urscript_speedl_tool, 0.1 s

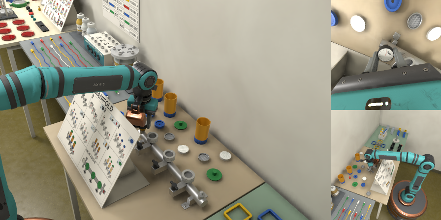R -49 805 957, 0 100 -1, 97 -1 -24, 41. Base. Camera 901, 3 61 80, 100 -5 0

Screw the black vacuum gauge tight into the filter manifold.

speedl(in_tool([0.000, 0.000, 0.000, 0.03, 0.00, 0.67]), a=5)
rq_move(170)
set_base([0.000, 0.000, 0.00])
